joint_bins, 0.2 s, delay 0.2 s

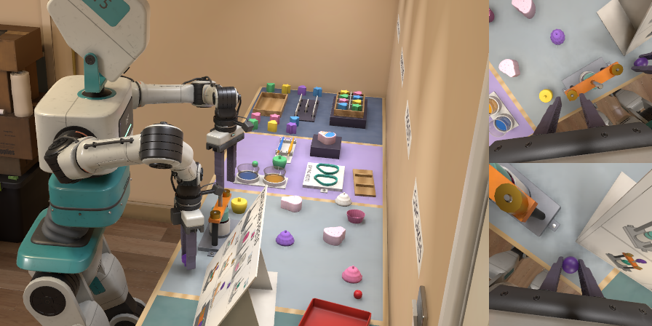R joints 118 33 -135 129 -88 54 66, 329 -156 31, 0 0 -100, 36 -93 0, 36. L joints 82 29 -71 108 87 -106 -134, 415 97 149, 2 -1 -100, -52 -85 -1, 46. Torso joints 349. Base. Camera 475 -1741 1049, 0 91 -42, 100 2 4

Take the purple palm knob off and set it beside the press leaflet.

128 128 128 128 128 128 128 53 128 127 128 126 129 127 127 91 128 128 128 128
